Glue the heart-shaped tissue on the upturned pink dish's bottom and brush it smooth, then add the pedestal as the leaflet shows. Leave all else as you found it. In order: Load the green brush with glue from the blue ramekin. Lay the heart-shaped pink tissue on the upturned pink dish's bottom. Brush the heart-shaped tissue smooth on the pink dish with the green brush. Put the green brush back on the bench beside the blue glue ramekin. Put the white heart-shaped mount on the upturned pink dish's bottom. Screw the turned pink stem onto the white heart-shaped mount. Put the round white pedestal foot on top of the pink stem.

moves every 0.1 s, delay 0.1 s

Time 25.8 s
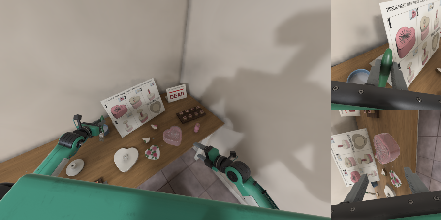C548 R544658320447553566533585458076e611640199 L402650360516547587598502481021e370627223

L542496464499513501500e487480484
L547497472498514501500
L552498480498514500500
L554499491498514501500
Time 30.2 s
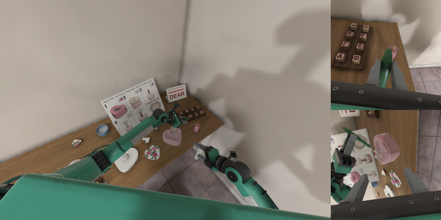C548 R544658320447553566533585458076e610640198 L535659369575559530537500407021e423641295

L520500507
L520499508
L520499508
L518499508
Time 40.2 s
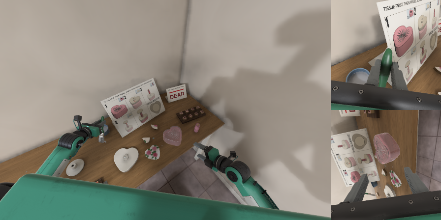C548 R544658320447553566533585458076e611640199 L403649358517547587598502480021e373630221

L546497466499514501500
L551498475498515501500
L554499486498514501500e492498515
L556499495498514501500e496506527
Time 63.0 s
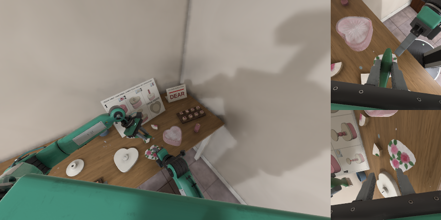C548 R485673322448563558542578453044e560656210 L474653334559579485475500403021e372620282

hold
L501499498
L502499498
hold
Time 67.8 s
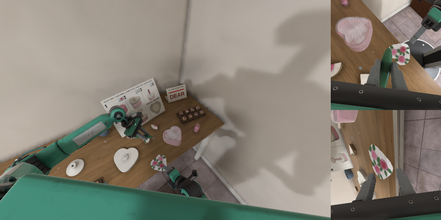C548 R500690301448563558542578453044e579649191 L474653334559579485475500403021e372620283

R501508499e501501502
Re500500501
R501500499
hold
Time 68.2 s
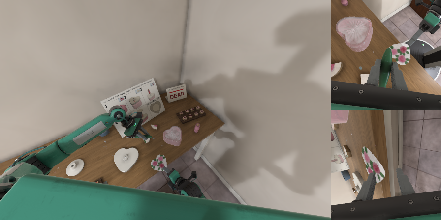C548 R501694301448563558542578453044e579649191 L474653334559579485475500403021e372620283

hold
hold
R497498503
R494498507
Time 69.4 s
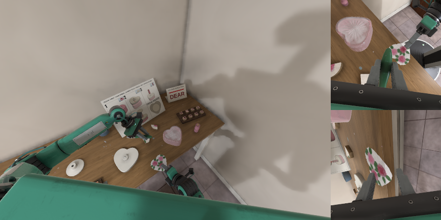C548 R497694305448563558542577453042e576651195 L474653334559579485475500403021e372620283

R500499499501500500480
hold
hold
hold
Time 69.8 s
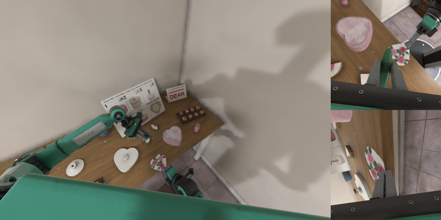C548 R497694305448563558542578453002e576651194 L474653334559579485475500403021e372620283

hold
R500491500
R499482501
R498476502e494501501
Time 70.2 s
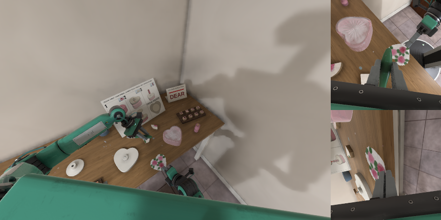C548 R497692305448563558542578453002e576651194 L474653334559579485475500403021e372620283

R498473503e492502502
R496468504e491503504
R495464506e488504508
R494460508e486504511
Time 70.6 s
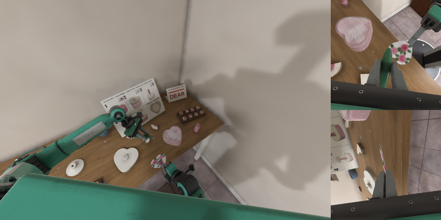C548 R496680307448563558542578453002e573651195 L474653334559579485475500403021e372620283

R495459510e485505516
R502464518e487507524
R509469529500501500500
R515477539500503500500
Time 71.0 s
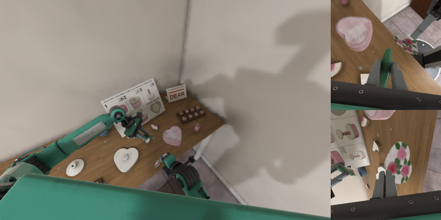C548 R494664313448563558542578453002e567654202 L474653334559579485475500403021e372620283

R519484545500504500500e497507545
R519487548500503500500e497505546
R517487549500503501500e497502547
R514489549500504500500e496500547
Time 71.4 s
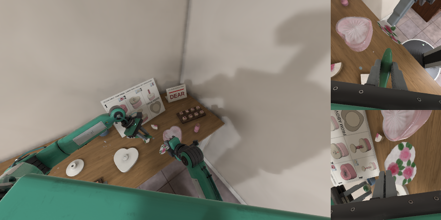C548 R501655332451563560540577451002e565657221 L474653334559579485475500403021e372620282

R512491550500504500500e495498546
R510493549500504500500e494496544
R508495545501503500500e494494540
R506496535501503500500
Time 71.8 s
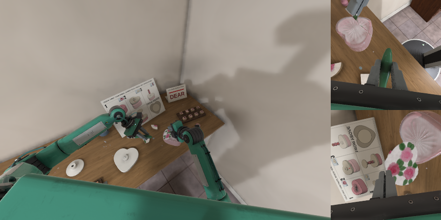C548 R506652354454563562537577449002e563656241 L474653334559579485475500403021e372620282

R503496523
R502498510
hold
hold
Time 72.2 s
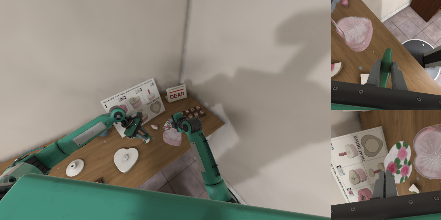C548 R508650366456563564536578448002e562654251 L474653334559579485475500403021e372620282

R501499499
hold
hold
hold
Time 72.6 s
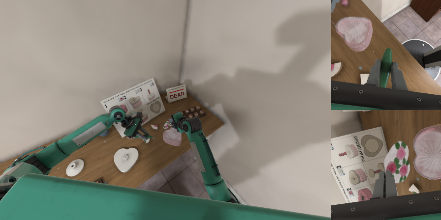C548 R508651366456563564536578448002e562654251 L474653334559579485475500403021e372620282

hold
hold
hold
R501506499
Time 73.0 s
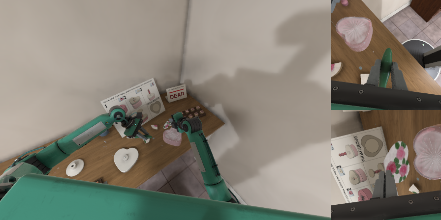C548 R508651366456563564536578448002e562654251 L474653334559579485475500403021e372620282

R502512498
R502514497
R503513496e500501493
R505510493
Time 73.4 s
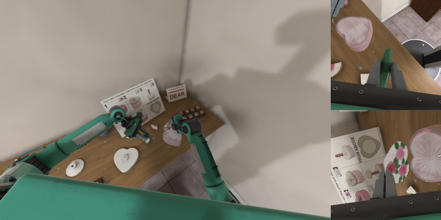C548 R508655366456563564536578448002e563655249 L474653334559579485475500403021e372620282

R507508490
R509506488
R510505487
R509506487
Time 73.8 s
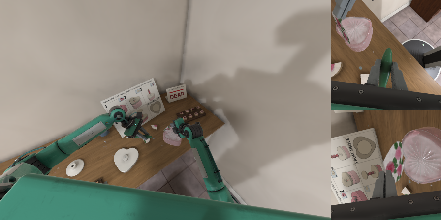C548 R511659362456563564536578448002e565656244 L474653334559579485475500403021e372620282

R508507488
R508508489
R507509489
R507509489e503501488
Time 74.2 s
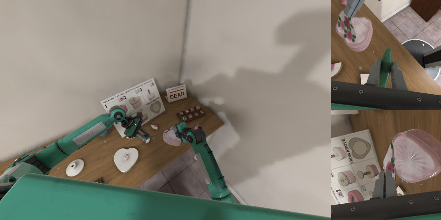C548 R514663357456563564536578448002e569656238 L474653334559579485475500403021e372620282

R507510489e503501488
R507511490e505501490
R507511491e506500490
R506511492e505500491
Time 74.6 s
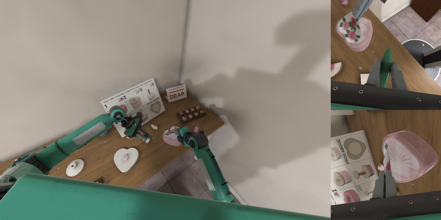C548 R517668353456563564536578448002e571657232 L474653334559579485475500403021e372620282

R506512492e505500491
R505513492e505500492
R505513494e504499493
R504514494e503499494
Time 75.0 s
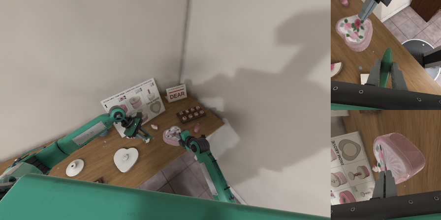C548 R519673350456563564536578448002e573657228 L474653334559579485475500403021e372620282

R503512495e503500495
R502507496e501500498
hold
hold
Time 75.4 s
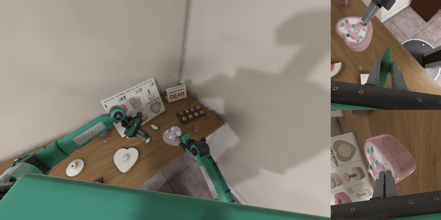C548 R520678348456563564536578448002e574657225 L474653334559579485475500403021e372620282

hold
R501499499
hold
hold
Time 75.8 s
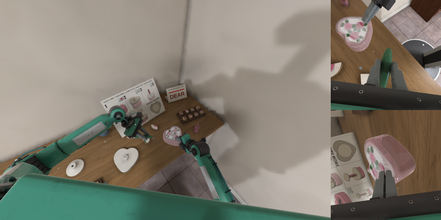C548 R520679348456563564536578448002e574657225 L474653334559579485475500403021e372620282

hold
hold
hold
hold
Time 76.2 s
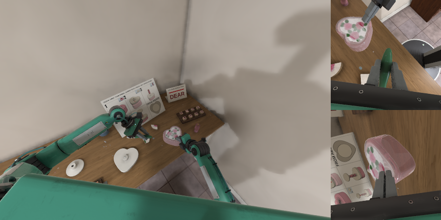C548 R520679348456563564536578448002e574657225 L474653334559579485475500403021e372620282

hold
hold
hold
hold
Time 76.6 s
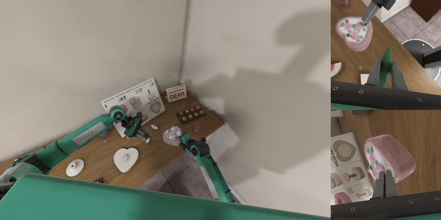C548 R520678348456563564536578448002e574657225 L474653334559579485475500403021e372620282

hold
hold
hold
hold
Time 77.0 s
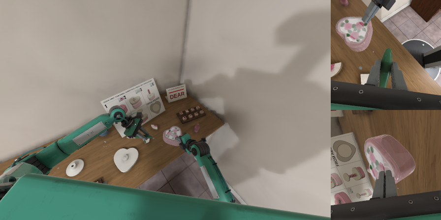C548 R520678348456563564536578448002e574657225 L474653334559579485475500403021e372620282

hold
hold
hold
hold
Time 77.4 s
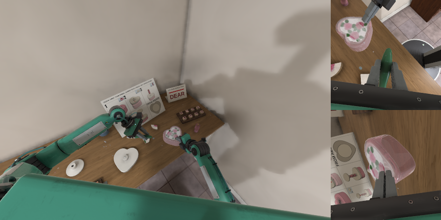C548 R520678348456563564536578448002e574657225 L474653334559579485475500403021e372620282

hold
hold
hold
hold
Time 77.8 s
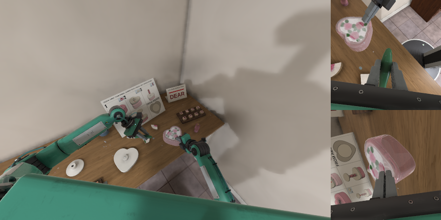C548 R520678348456563564536578448002e575657225 L474653334559579485475500403021e372620282

hold
hold
hold
hold
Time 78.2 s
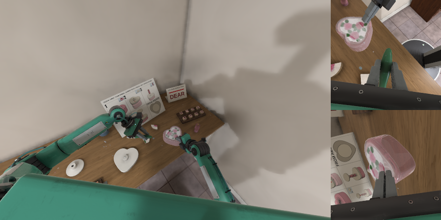C548 R520678348456563564536578448002e574657225 L474653334559579485475500403021e372620282

hold
hold
hold
hold
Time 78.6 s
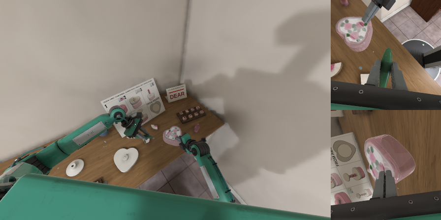C548 R520678348456563564536578448002e574657225 L474653334559579485475500403021e372620282

hold
hold
hold
hold
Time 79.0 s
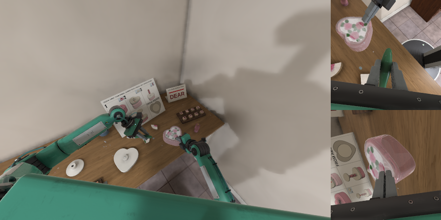C548 R520678348456563564536578448002e574657225 L474653334559579485475500403021e372620282

hold
hold
hold
hold
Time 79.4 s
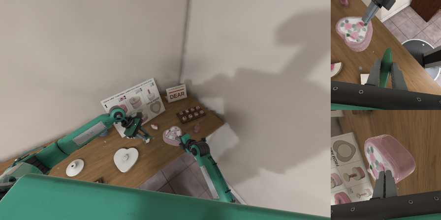C548 R520678348456563564536578448002e574657225 L474653334559579485475500403021e372620282

hold
hold
hold
hold
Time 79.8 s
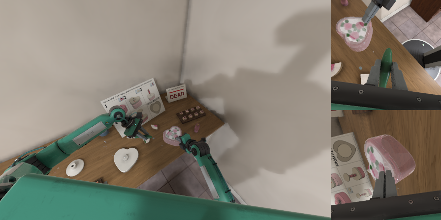C548 R520678348456563564536578448002e574657225 L474653334559579485475500403021e372620282

hold
hold
hold
hold
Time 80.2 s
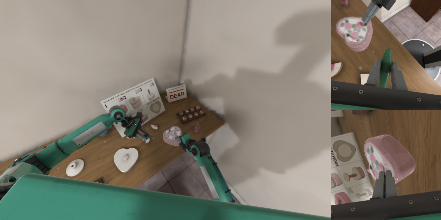C548 R520678348456563564536578448002e574657225 L474653334559579485475500403021e372620282

hold
hold
R500497501500500500515
R499495502500500500510
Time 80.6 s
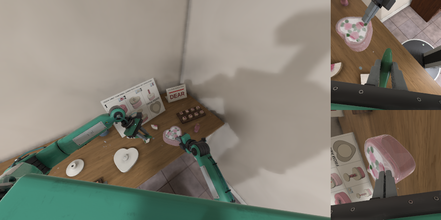C548 R520678348456563564536578448002e575657225 L474653334559579485475500403021e372620282

hold
hold
hold
hold
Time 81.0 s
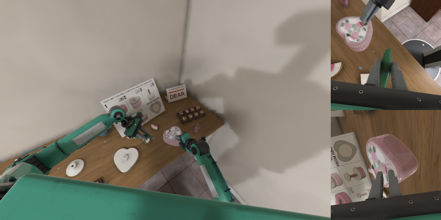C548 R520678349456563564536578448012e574657226 L474653334559579485475500403021e372620282

hold
R503499496
R505498492
R507498490
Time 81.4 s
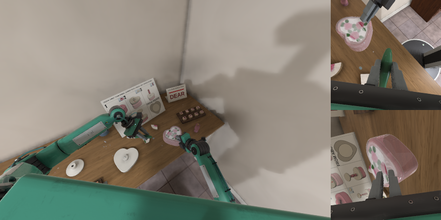C548 R520677349456563564536578448012e575657225 L474653334559579485475500403021e372620282

R507499489
R507497489
R508494488
R513489482e510497485
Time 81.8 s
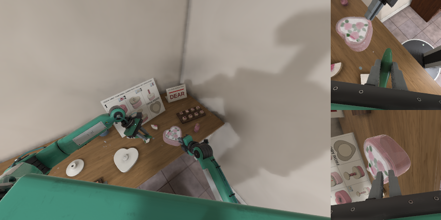C548 R523677344456563564536578448012e577656221 L474653334559579485475500403021e372620282

R516485476e512496480
R515485478e513496482
R512488484e511496488
R506494491e506498494
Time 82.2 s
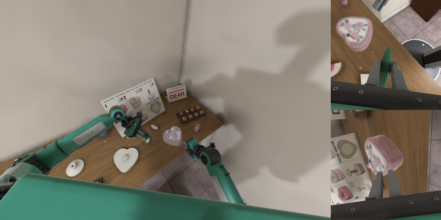C548 R529671336456563564536578448012e582654213 L474653334559579485475500403021e372620282

R502498497e502499499
Re500500501
hold
R501498500500499500500 L502499499
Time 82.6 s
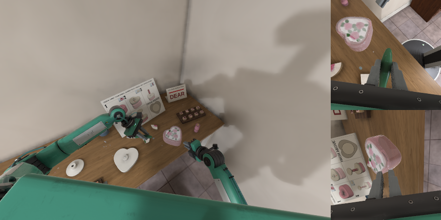C548 R531670334456563564536578448012e584654211 L474653334559579485475500403021e372620282

R505494504499497501500 L509498499500503500500
R509490510499494502508 L519497501500507500500
R516485518498490503500e530495534 L531497503500511501500
R521480523497487503540 L540497503499514501500
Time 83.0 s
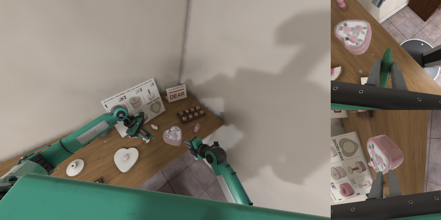C548 R533668337452563561537578449018e589653217 L478652335559579482470500405021e376622286

R525478523497485504540 L544498502499515500500
R528479521498484505534 L545499501499516499500
R530481517498485505500e530483535 L545501500499516498500
R532482515498485505500e523484532 L545504499499516498500
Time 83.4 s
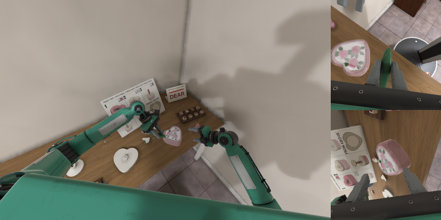C548 R542659346437562546543578455075e606647234 L496652336553578467449498414021e394625299

R533485512498485505500e520483528 L545507499499515498500
R534487509498486505500e518484524 L545508499498515498500
R527490505499490504500 L542510498498515497500
R518494503499493503500 L538511497499513497500
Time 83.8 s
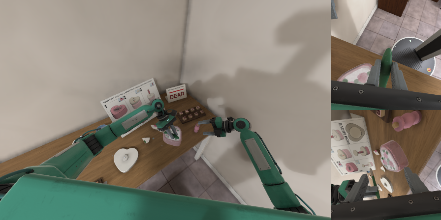C548 R557653352424558529546580462075e615640246 L517655336546575453430498429021e415627310

R508497500 L529508497499510497500
R502498499 L518505498499507498500
L507502499500503499500
R498499499 L501500499
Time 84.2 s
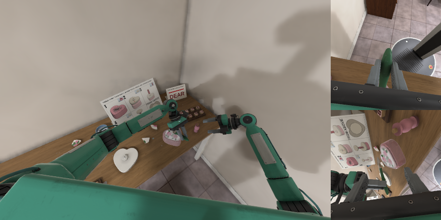C548 R562651353420556523546581464075e617638248 L530660335540572444419499442021e430626314

hold
hold
hold
hold
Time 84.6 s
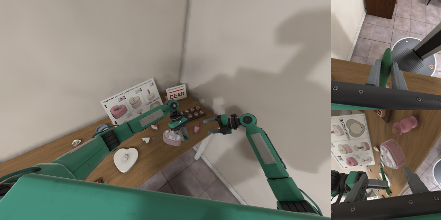C548 R562651353420556523546581464075e617638248 L531660335540572444419500442021e431626314

R498499499 L498499499
R497499499 L497499499
hold
hold
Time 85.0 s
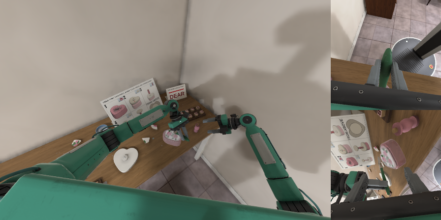C548 R562651353420556523546581464075e617638248 L530660335540572444419500442021e431626314

hold
L498511501
L498522502
L498521501
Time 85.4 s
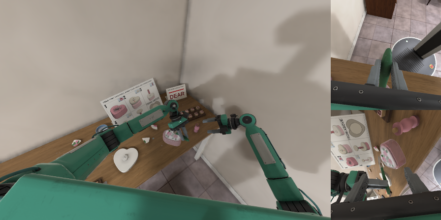C548 R562651353420556523546581464075e617638248 L530662335540572444419500442021e431626314

L498514500
L498507500
L498502500
L498495500e503501499
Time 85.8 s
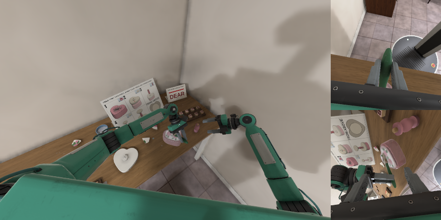C548 R562651353420556523546581464075e617638248 L530669336540573444419500442022e432627313

L501490501
L514492507
L524497514
L518504510
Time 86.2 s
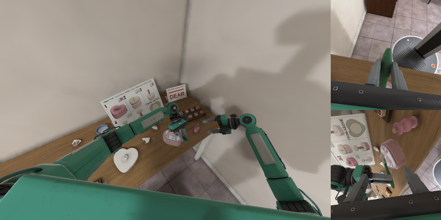C548 R562651353420556523546581464075e617638249 L532667338540572444419500442021e435627314

L505508504
L497506501
hold
L498495499
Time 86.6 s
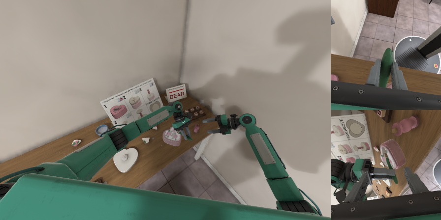C548 R562651353420556523546581464075e617638248 L536669341540573444419500442021e440625315

L498491499
L493492499
L487497499
L489504499
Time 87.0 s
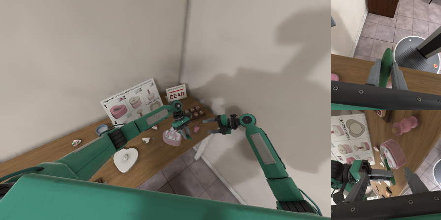C548 R562651353420556523546581464075e617638248 L535667341540573444419500442021e439625315

L495508500
L498506501
hold
L498495500
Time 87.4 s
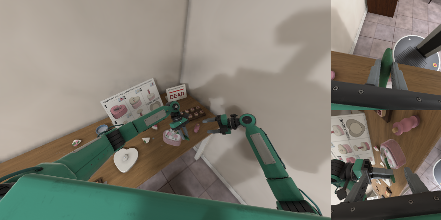C548 R562651353420556523546581464075e617638248 L533669341540572444419500442021e437625315

L497490498
L490490492
L483494486
L480498483
